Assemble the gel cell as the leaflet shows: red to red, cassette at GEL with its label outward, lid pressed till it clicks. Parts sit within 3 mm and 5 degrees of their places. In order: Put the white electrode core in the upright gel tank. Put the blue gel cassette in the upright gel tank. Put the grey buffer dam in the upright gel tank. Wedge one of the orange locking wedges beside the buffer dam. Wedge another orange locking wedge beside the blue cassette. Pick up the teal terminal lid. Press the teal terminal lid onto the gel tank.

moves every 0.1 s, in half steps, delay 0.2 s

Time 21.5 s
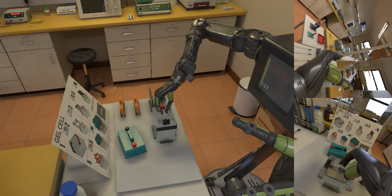C539 R516660430497594467402491483006t515535624i523556625m505556625r490543556l478542551e568601522 L536570304403483517522467592096t515512623i521394624m504394625r487393622l472396602e618626279

Rt501516495i499491497m500492496
Rt500505499i500497499m500497499
Rt500499500i500501500m500501500
Rt500497500i500503500m500503500
Rt500495500i500505500m500505500
Rt500490500i500512500m500513500r500498503l500498504
Rt500493500i500510500m500511500r500499503l500499503
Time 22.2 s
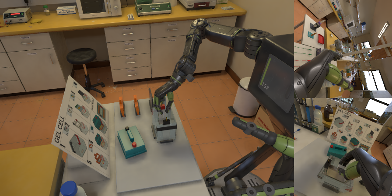C539 R516660430497594467402491483011t515532624i523559625m506558625r490543556l478542551e568601522 L536570304403483517522467592096t515512623i521394624m504394625r487393622l472396602e618626279

R502498499t500496500i500506500m501507500r500498506l501498506
Rm501501500l501499503
Rr500500502l500500502
R501496502r500500502l500500502
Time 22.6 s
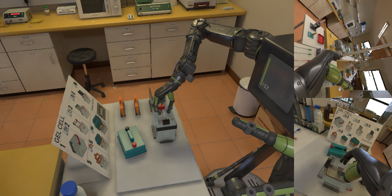C539 R516660430497594467402491483030t515524624i523569625m506569625r490541561l478540555e568601522 L536570304403483517522467592096t515512623i521394624m504394625r487393622l472396602e618626279

R501482502r500500502
R502462499
R502444499r500500502l501500502
R503434508
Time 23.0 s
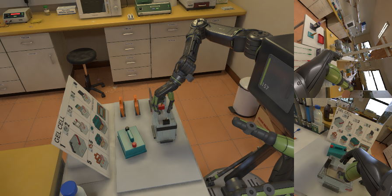C539 R515658430497594467402491483029t515524624i523569625m507569625r490541564l478539558e568599522 L536570304403483517522467592096t515512623i521394624m504394625r487393622l472396602e618626279

R504436535
R504444566503500501500r500499501
R507468591505502502500
R508494601507504502500
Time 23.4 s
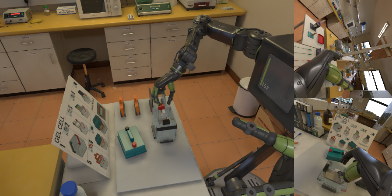C539 R515645435497595468402491483029t515524624i523569625m507569625r490541565l479539559e576595527 L536570304403483517522467592096t515512623i521394624m504394625r487393622l472396602e618626279

R508514601506504500500
R506524600508504499500
R507530597509504501500
R508534595509502501500
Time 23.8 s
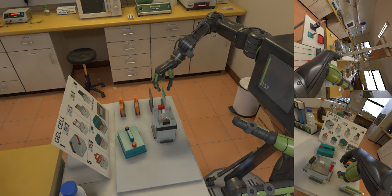C539 R516645457496596472402491485029t515524624i523569625m507569625r490540566l479539560e594596534 L536570304403483517522467592096t515512623i521394624m504394625r487393622l472396602e618626279

R507536587506502500500
R504536573504502501500e542506504 Le502500499
R505534556
R504530541503502501500
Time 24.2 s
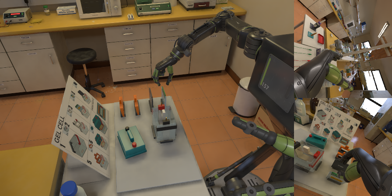C539 R517653477495597477401492486029t515524624i523569625m507569625r490540566l479539560e607596537 L536570304403483517522467592096t515512623i521394624m504394625r487393622l472396602e618626279

R502524525
R501518510
hold
hold
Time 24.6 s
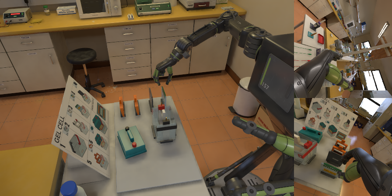C539 R518659485494597478401491487029t515524624i523569625m507569625r490540566l479539560e609596537 L536570304403483517522467592096t515512623i521394624m504394625r487393622l472396602e618626279

hold
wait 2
R499498498
R499498496
hold
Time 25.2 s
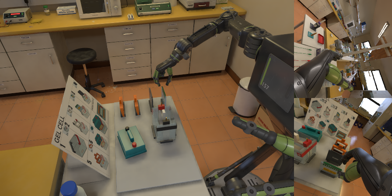C539 R517660485494598479401491487029t515524624i523569625m507569625r490540566l479539560e609596537 L536570304403483517522467592096t515512623i521394624m504394625r487393622l472396602e618626279

hold
hold
R501514497t500505500i501495500m500495500
R501530497500498500500
R499534498i500495500m500495500
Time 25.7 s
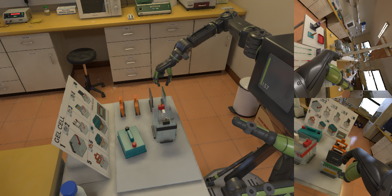C539 R517660484494597479401491487029t515524624i523569625m507569625r490540566l479539560e608596537 L536570304403483517522467592096t515512623i521394624m504394625r487393622l472396602e618626279

R500530500t500504500i500495500m500495500
R502516499t500504500i500495500m500495500
Ri500494500m500495500
Rt500504500i500494500m500495500
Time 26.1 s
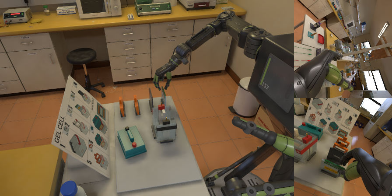C539 R517667484495598478401492486017t515530624i524562626m507562625r490540566l479539560e605597536 L536570304403483517522467592096t515512623i521394624m504394625r487393622l472396602e618626279

Rt500504500i500494500m500495500
Rt500504500i500494500m500494500
Rt500504500i500495500m500494500
Rt500501500m500498500
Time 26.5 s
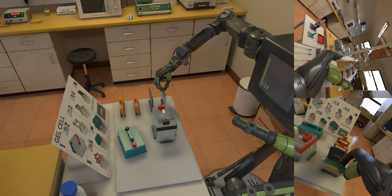C539 R517667484495598478401492486005t515535624i524555626m507556626r490540566l479539560e606596536 L536570304403483517522467592096t515512623i521394624m504394625r487393622l472396602e618626279

Rt501508498i498496498m499497498r500500499l500500499
Rt502516494i498493496m499495496r500500497l500500497
R500488500t502521492i497491496m499492495l501500497
R500472500i498491496r500500497
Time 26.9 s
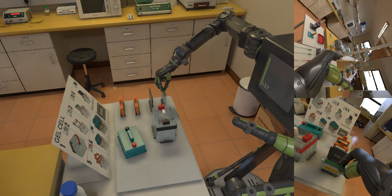C539 R517667484495598478401492486002t515535625i524552626m506553625r490540566l479539559e606597536 L536570304403483517522467592096t515512623i521394624m504394625r487393622l472396602e618626279

R502456499i497489496m499490496r500500497l501501498
R502442495l501500498
R504424486r500500497l500500498
R503410473m500491495r500500497l500500498
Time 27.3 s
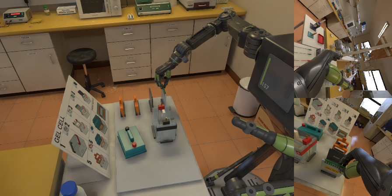C539 R517661484495598478401492487000t515537624i524552626m506553625r490540562l479540556e608596537 L536570304403483517522467592096t515512623i521394624m504394625r487393622l472396602e618626279

R504414452
R504424433r500501497l500501498
R503440418499498498500
R504454409
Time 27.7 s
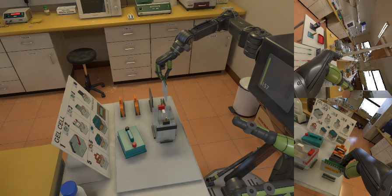C539 R518643477494598479401491487000t515537624i524552626m507552625r490540559l479540553e606596536 L536570304403483517522467592096t515512623i521394624m504394625r487393622l472396602e618626279

R505468405r500501499l500501499
R506476402
R507486411498498501500e420486473 Le500502500
R506492420r499502499
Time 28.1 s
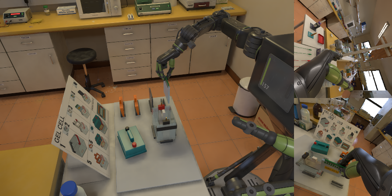C539 R519634457495598479401492486000t515537624i524552626m507552625r490541557l478541552e589594533 L536570304403483517522467592096t515512623i521394624m504394625r487393622l472396602e618626279

R503496437
R506500451
R505500466
R503498480
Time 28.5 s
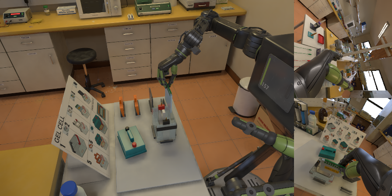C539 R519633441495597478401492485000t515537624i524552626m507552625r490543556l478542551e576592527 L536570304403483517522467592096t515512623i521394624m504394625r487393622l472396602e618626279

R504498492
hold
hold
hold
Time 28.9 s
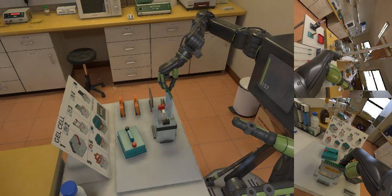C539 R520633437495597478401491485000t515537624i524552626m507552625r490543556l478542551e573592525 L536570304403483517522467592096t515512623i521394624m504394625r487393622l472396602e618626279

R500498500
hold
R502504499498502501500
R502508499498504501500
R501514502498504501500
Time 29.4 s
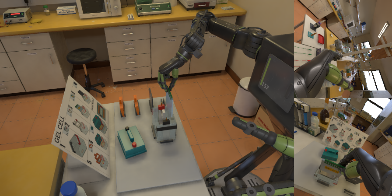C539 R520633437495597478401491485000t515537624i524552626m507552625r490543556l478542551e573592525 L536570304403483517522467592096t515512623i521394624m504394625r487393622l472396602e618626279

R501522502498502501500
R500538500498502501500
R500552500
R500558500
